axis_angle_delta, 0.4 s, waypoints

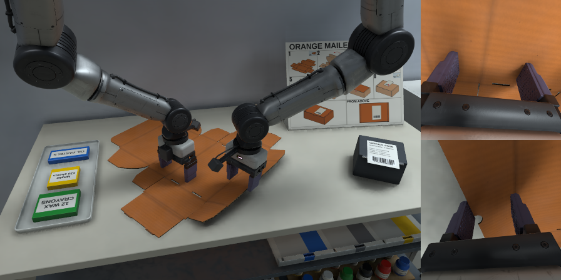R 131 -98 38, 5 2 -100, 90 44 6, 57. L 269 38 15, 0 0 -100, -90 -43 0, 90. Base. Camera -447 237 587, 77 -33 -54, -39 -92 -1

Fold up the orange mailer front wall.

right position: 1.3 -6.2 -1.8; rotation: 0.36 -0.77 -0.52 0.7; gripper: 5.6
left position: -0.3 0.0 -0.9; rotation: -0.07 0.05 -1.00 0.6; gripper: 9.0
